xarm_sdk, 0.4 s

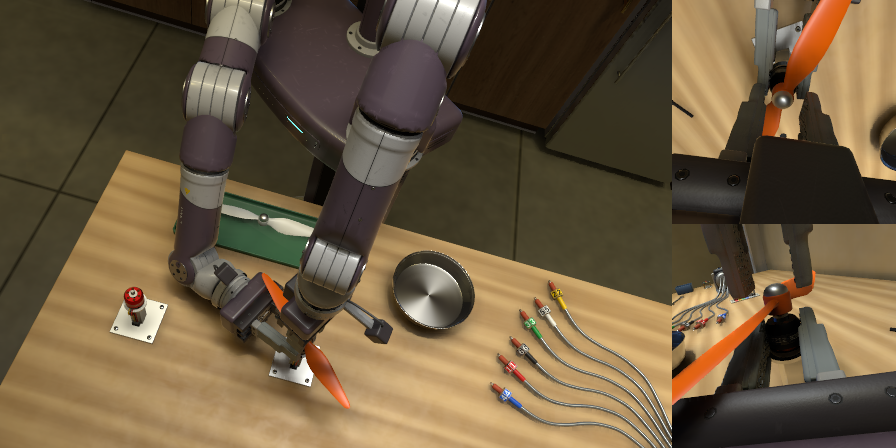R 330 364 935, -26 96 12, 96 27 0, 28. L 329 365 983, 1 0 -100, -98 -20 -1, 32. Base. Camera 601 551 1795, -44 -32 -84, -79 59 18
right.set_servo_cartesian([330.1, 364.0, 935.5, -0.8, -83.0, -73.8])
right.set_gripper_position(250)
left.set_servo_cartesian([328.9, 365.0, 982.6, -179.5, 0.2, -78.7])
left.set_gripper_position(290)
base.move(0.0, 0.0, 0.0)

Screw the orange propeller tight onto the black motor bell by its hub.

right.set_servo_cartesian([330.2, 364.5, 935.3, -3.5, -83.0, -71.1])
right.set_gripper_position(160)
left.set_servo_cartesian([329.0, 365.5, 982.5, -179.8, -0.3, -30.7])
base.move(-0.1, 0.0, 0.0)
